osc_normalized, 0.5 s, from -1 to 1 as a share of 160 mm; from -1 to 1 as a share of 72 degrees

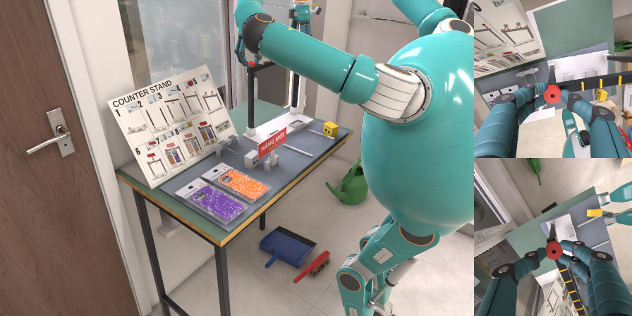R 526 -164 310, 0 0 -100, -91 41 0, 17, tips 0 -18 145, 12 19 147, -12 15 146. L 552 84 309, 1 0 -100, -33 -94 0, 18, tips 0 19 145, 12 -15 146, -12 -16 146. Base. Camera -206 1001 713, 56 -61 -55, -75 -66 -3

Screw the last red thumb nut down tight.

[-0.008, -0.001, 0.000, 0.002, -0.002, -0.696, 0.95, 0.000, 0.000, 0.000, 0.000, 0.000, 0.000, 0.000, 0.000, 0.000, -0.009, 0.011, -0.001, 0.005, -0.002, -0.798, 0.96, 0.000, 0.000, 0.000, 0.000, 0.000, 0.000, 0.000, 0.000, 0.000, 0.000, 0.000, 0.000]
